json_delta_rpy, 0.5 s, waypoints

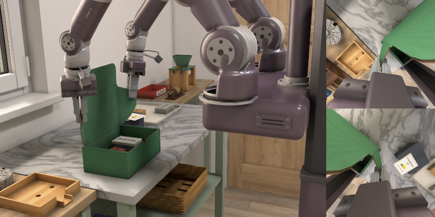R 515 -149 191, 8 11 -99, 80 -60 0, 8. L 503 157 191, 10 -11 -99, -77 -63 0, 8. Base. Camera -186 1024 503, 43 -87 -26, -90 -44 -2

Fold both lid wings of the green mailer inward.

{"right": {"position": {"x": -19.7, "y": 24.7, "z": 0.7}, "rotation": {"roll": -0.1, "pitch": 0.4, "yaw": -30.9}, "grip": 0.13}, "left": {"position": {"x": -18.0, "y": -25.6, "z": -0.6}, "rotation": {"roll": -0.2, "pitch": 0.4, "yaw": 31.1}, "grip": 0.14}, "base": {"forward": 0.2, "left": 0.2, "turn_left": 0.0}}
